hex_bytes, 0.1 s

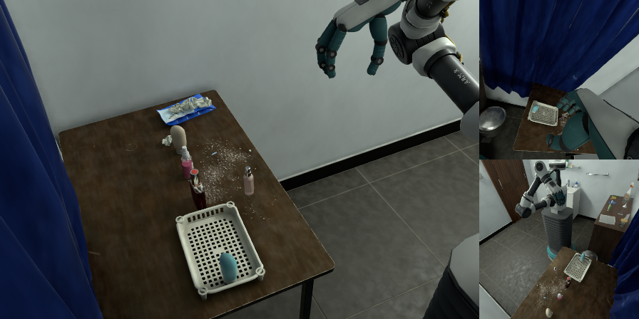R 178 431 689, -4 99 -16, -100 -5 -8, 59, tips 16 13 125, 21 85 126, 4 88 125, -12 86 122, -28 88 109. Camera 989, -4 68 73, 100 5 0

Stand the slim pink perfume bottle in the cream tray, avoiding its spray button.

8048C187A83385A8D672E7EA75080F80084A804800800800800800800800800800
